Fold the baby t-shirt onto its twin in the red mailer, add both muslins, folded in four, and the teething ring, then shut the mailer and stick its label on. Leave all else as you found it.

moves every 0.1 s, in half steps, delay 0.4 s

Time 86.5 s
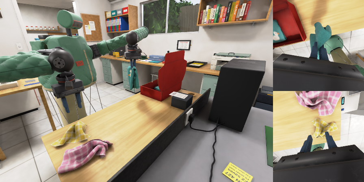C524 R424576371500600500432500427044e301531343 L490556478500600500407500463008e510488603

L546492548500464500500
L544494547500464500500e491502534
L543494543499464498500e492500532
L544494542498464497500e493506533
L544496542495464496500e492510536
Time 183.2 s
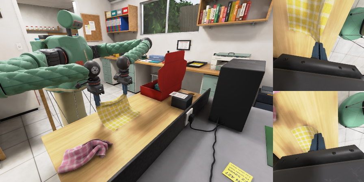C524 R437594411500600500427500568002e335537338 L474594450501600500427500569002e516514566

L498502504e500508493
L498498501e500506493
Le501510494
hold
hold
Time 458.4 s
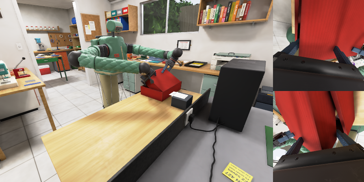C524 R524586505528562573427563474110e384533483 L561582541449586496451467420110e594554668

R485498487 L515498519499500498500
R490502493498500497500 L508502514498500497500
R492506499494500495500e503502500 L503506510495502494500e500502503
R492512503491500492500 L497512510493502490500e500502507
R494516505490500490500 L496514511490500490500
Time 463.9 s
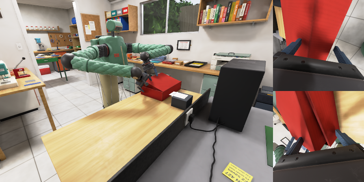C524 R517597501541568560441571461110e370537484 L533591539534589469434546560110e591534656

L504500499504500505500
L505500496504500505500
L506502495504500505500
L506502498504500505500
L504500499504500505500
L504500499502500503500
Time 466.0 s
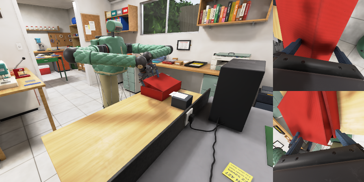C524 R521583497529580552435556449110e378526483 L535593537528592474431538562110e591536656

R564494491484494515500
R566502497485494514500
R567506499484496512500
R570508502484496512500
R568510506485496514500e619498540
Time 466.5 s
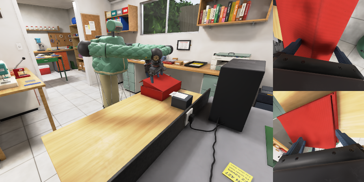C524 R538579491511591539431535437110e404515486 L535593537528592474431538562110e591536655

R569514511485494514500
R565514513484494512500
R560518512484496512500
R553520513487496513500
R547532515489496509500
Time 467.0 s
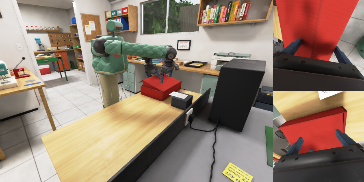C524 R556581491498596528430518431110e429512493 L535593537528592474431538562110e591536655

R543544517492498506500e582534545
R531542514494498505500
R521530511495498504500
R508516507
R502504503
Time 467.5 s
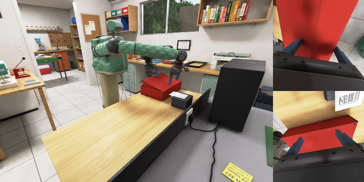C524 R571589494487598517432503427110e452513503 L535593537528592474431538562110e591535655

hold
hold
hold
hold
R497496502
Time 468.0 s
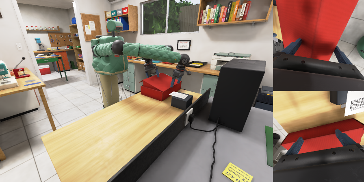C524 R575595495485598514433500426110e459516507 L535593537528592474431538562110e591535655

R496496501
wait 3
R500502503
R500510503
R497518502
R497522502
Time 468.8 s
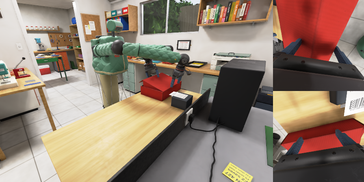C524 R575595495485598514433500426110e459516507 L535593537528592474431538562110e591535655

R497524502
R497524502
R497524502
R495522504
R495516506e520518513
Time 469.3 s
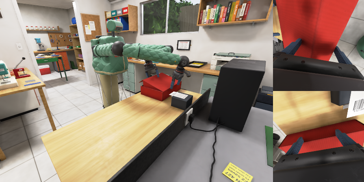C524 R575599495485598514433500426110e459519507 L535593537528592474431538562110e591535655

R493510508e519516511
R496502505
hold
hold
hold
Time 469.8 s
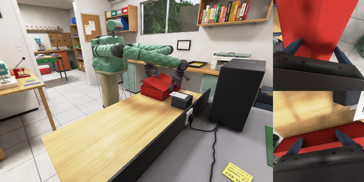C524 R574605496485598514433500426110e459522506 L535593537528592474431538562110e591535655

hold
L500496500499500498500
L502494499498500497500
L505492496496500495500
L506490495496500495500
L506490495495500496500
L505490494495500496500
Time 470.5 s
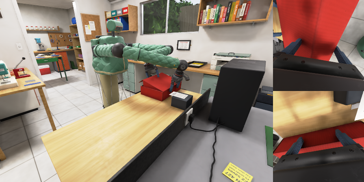C524 R574606496485598514433500426110e459522506 L535593537529592474432539562110e591535655

L506490495
L506490495499500498500
L508492494499500498500
L507494492
L508494491
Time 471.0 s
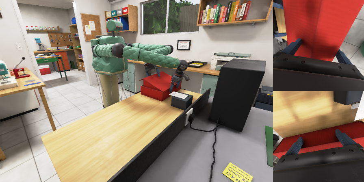C524 R574606496485598514433500426110e459522506 L537591535532590470433544560110e591534655

L510496493500500500500
L508498494500500500500
L506500495
hold
hold
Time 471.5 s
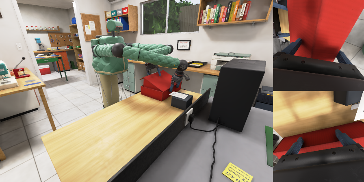C524 R574606496485598514433500426110e459522506 L539589534533589470434545560110e591533655

hold
L502502499502500503500
L503504498504500505500
L506506495505500506500
L508508494506500508500
L510510493506500508500
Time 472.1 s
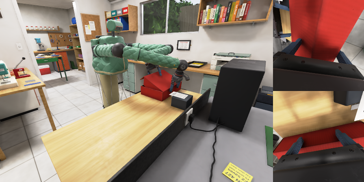C524 R574606496485598514433500426110e459522506 L540589533534589469434546560110e591533655

L511512491509500508500
L513512490
L514514489510500510500
L513516490
L513516490511498511500
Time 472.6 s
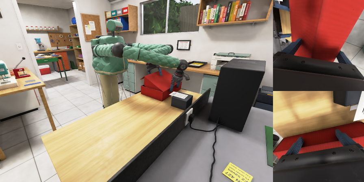C524 R575605496486598513433500426110e460522506 L541588532533589470434545560110e591533655

L513518490513498513500
L513520490514498515500
L513522490514500515500
L513524490515500516500
L510526493
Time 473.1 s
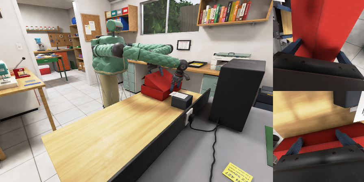C524 R575606495486598513433500426110e460522506 L543587530533590470434544560110e590533654

L509526496
L506526498517498515500
hold
hold
hold
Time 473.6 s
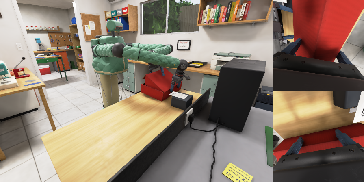C524 R575606495487598512433500426110e460522506 L545587528531590470434543561110e590533654

hold
hold
L500522503514498515500
L498522504
L496520508513498513500
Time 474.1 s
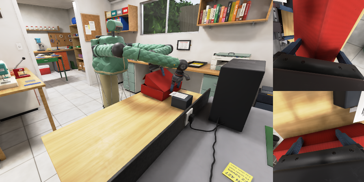C524 R575606495487598512433500426110e459522506 L546587527532590470434543561110e590533653

L493518510511498511500
L490516513510498510500
L490514513510498510500
L487514515509498508500e496512491
L485512517508498507500e501508494
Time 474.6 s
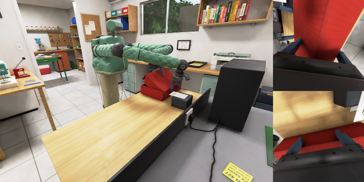C524 R575606496486598513433500426110e459522506 L545588528532590470434544561110e590533654

L482510519508498507500
L483506518508500507500
L483502518506500505500
L484500515
L485496514508500507500
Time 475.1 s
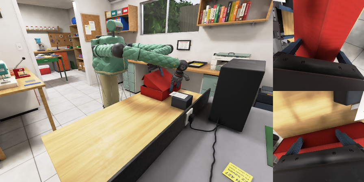C524 R574606496485598514433500426110e459522506 L543589530534589468434547559110e591533654

L487492513509500508500
L487492513510500510500
L487492513510500510500
L485492514510500510500
L487492513510500510500
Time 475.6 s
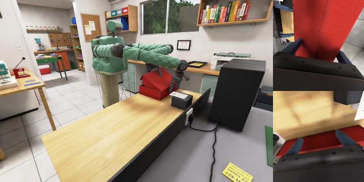C524 R574606496485598514433500426110e459522506 L540588533534589469434546560110e591533655

L487494510509500511500
L490496507509500511500
L493500508
hold
hold
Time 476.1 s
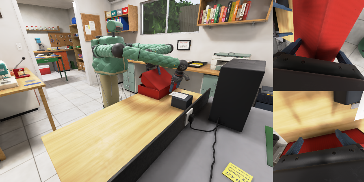C524 R574606496485598514433500426110e459522506 L538586535529592474432539562110e591532655

hold
L498504501
L502504499
L505504496505500504500
L507504492
L510504490
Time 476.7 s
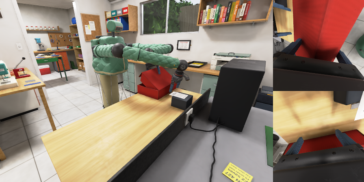C524 R574606496485598514433500426110e459522506 L537585536527593475431537562110e591532655

L511504491
L510502493502500503500
L510502493
L511502491
L513502490
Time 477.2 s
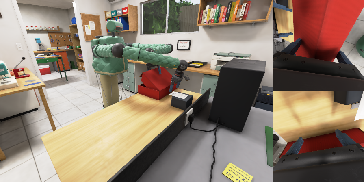C524 R574606496485598514433500426110e459522506 L539584534527593475431537562110e591532654

L511502491
L511502491
L510502493501500502500
L508502494
L505500496500500500500
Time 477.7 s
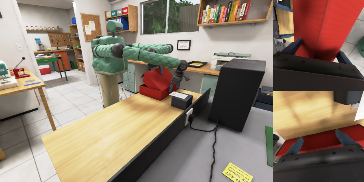C524 R574606496485598514433500426110e459522506 L542584531527593475431537562110e590532654

L504498499e496500491
Le500504493
hold
L498500501500500500500
hold
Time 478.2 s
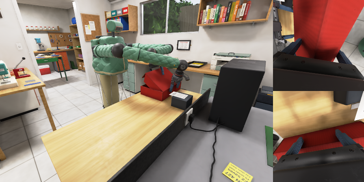C524 R574606496485598514433500426110e459522506 L544584529528593474431538562110e590532653

hold
L498498504500500500500
L498498504499500498500
L498496507498500497500
L494494509496500495500
L493494508
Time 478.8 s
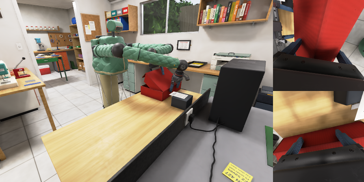C524 R574606496485598514433500426110e459522506 L544584529528593474431538562110e590531653

L493494508499500498500
L493494508
L492494509
L492496506
L494496505
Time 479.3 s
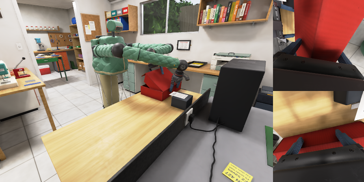C524 R574606496485598514433500426110e459522506 L544584530530591473432541561110e590531654

L495496504
hold
hold
hold
hold
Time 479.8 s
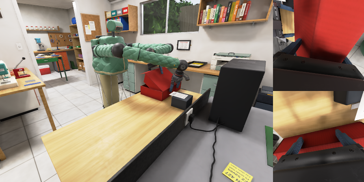C524 R574606496485598514433500426110e459522506 L542583531531591472432541561110e591530654

L498498501
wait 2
L497496502
L494494505
L490492507
L490490507
L492488509501500502500
L492488509502500503500
L490488510502500503500
L489488509502500503500
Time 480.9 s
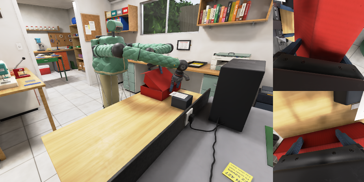C524 R574606496485598514433500426110e459522506 L541583532531591472432541561110e591530654

L490488507502500503500
L490488507504500505500
L492488509504500505500
L493488508502500503500
L493490508502500503500
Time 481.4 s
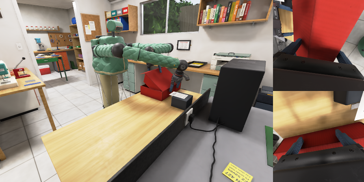C524 R574606496485598514433500426110e459522506 L539581534529592474432539562110e591529655

L494490505
hold
hold
hold
L497496502504500505500
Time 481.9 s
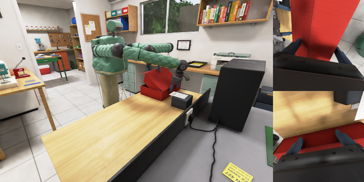C524 R574606496485598514433500426110e459522506 L538578535525594477430535563110e591529655

L497492502508500507500
L498490504511500511500e497500492
L496488505513500513500e497502492
L496486505515500516500
L497486502515500516500
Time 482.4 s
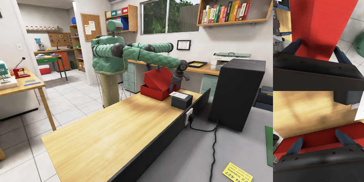C524 R574606496485598514433500426110e459522506 L537578535524594478430533563110e591529654

L498488501513500517500
L498488501515500516500
L498488501515500516500
L498488501514500515500
L500490503510500513500
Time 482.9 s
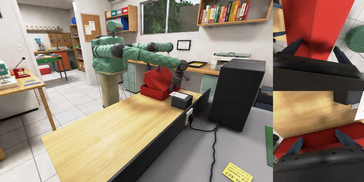C524 R574606496485598514433500426110e459522506 L537575536512599489427516566110e590528653

L498490501507500510500
hold
L498496501
L501496502500500500500
hold
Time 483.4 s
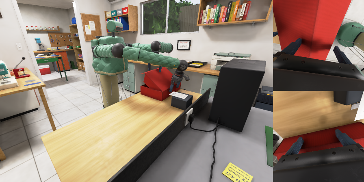C524 R574606496485598514433500426110e459522506 L537573536498600502426497567110e589530650

L500498503500500500480
L500498500
L502498499
L503498498
L503500498499500498500
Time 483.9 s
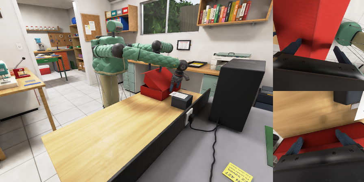C524 R574606496485598514433500426110e459522506 L537572536496600504426494567110e588530649

L503500498
L503498498499500498500
L505498496
L505498496499500498500
hold
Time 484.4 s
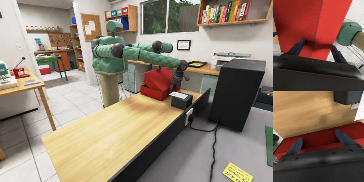C524 R574606496485598514433500426110e459522506 L538573535496600503426495567090e588530649

L502498499499500498500
hold
hold
hold
L500500503499500498500
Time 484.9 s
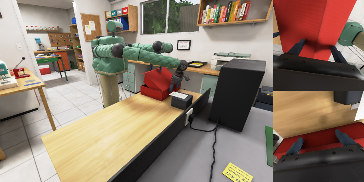C524 R574606496485598514433500426110e459522506 L539573534497600503426496567090e588530649

L501502502498500497500
L502506499494500495500
L502508499491500492500
L502510499490500490500
L503510500491500489500
L503512500493500490500
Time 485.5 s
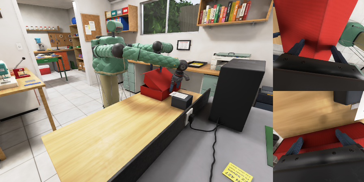C524 R574606496485598514433500426110e459522506 L539574533499600502426498567090e588530649

L503512498491500492500
L503512498491500492500
L503510498493500490500
L503510498493500490500
L503510498491500492500
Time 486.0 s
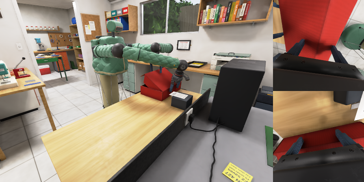C524 R574606496485598514433500426110e459522506 L540577533506600494426509567090e589531651

L502510499494500495500
L502506499496500495500
hold
hold
hold
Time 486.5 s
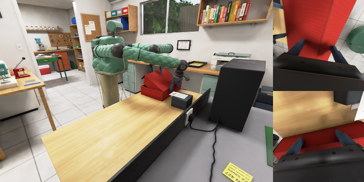C524 R574606496485598514433500426110e459522506 L541580532514598487427519566090e590532652

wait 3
L500500500499500498500
L502502499498500497500
L505506496496500495500
L506508495
L508510494496500498500
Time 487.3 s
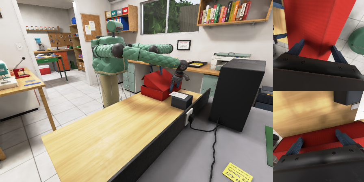C524 R574606496485598514433500426110e459522506 L542581532515598486427521566090e590532652

L508508494496500498500e498510494
L508508494498500497500e497506492
L508506494
L508508494
L508508494
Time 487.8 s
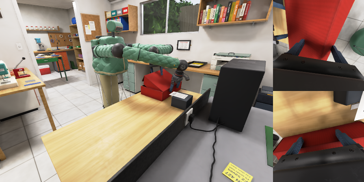C524 R574606496485598514433500426110e459522506 L543584530517597484428524565090e590533652

L508508494
L506504495
hold
hold
hold
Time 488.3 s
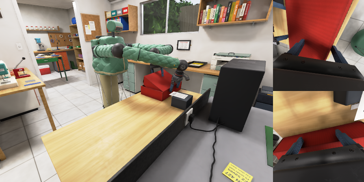C524 R574606496485598514433500426110e459522506 L545586529518597484428524565090e589533652

L500500500
L500504500498500497500
L498506501496500495500
L498506501494500495500
L498508501494500495500
L498508501495500494500
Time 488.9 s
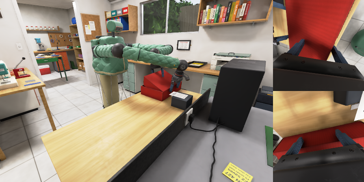C524 R574606496485598514433500426110e459522506 L545587528518597484428524565090e589534651

L498508501495500494500
L498508501495498494500
L500510503494498495500
L500508503495500496500
L500506503496500495500
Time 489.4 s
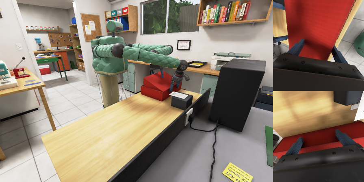C524 R574606496485598514433500426110e459522506 L545589528522596480429530564090e590535652

L498504501
hold
hold
hold
hold
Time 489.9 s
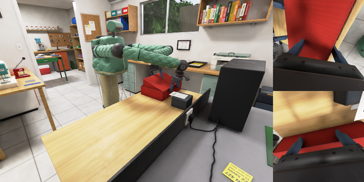C524 R574606496485598514433500426110e459522506 L544592529525594477430534563090e590536653

L498496504496500498500
L495496506
L490496510496500495500
L487494513
L484492515499500498500
L482488516501500502500
L482488516502500503500
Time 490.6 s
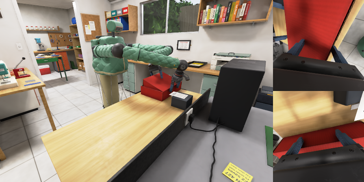C524 R574606496485598514433500426110e459522506 L544592530526594476431535563090e590536653

Re523520513 L482486516504500505500e499498498
L484488515504500505500
L482488516504500505500
L482488516504500505500
L482488516505500506500
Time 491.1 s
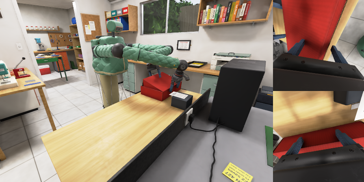C524 R574606496485598514433500426110e459522506 L540591533526593476431536563090e590536654

L484488515506500505500
L484490515506500505500
L485490514504500505500
L490492510
L494494505501500502500
